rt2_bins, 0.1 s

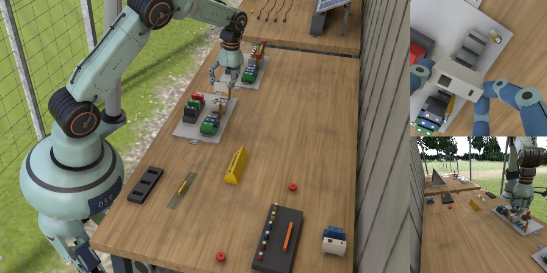R 157 544 108, -2 -1 -100, 94 34 -2, 35, tips 0 -60 146, 7 6 145, -4 6 143. Base. Camera 895 -664 935, -46 65 -60, 82 57 0

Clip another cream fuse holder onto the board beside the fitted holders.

0 128 128 121 128 128 128 219 128 128 128 128 128 128 128 128 128 128 128 128
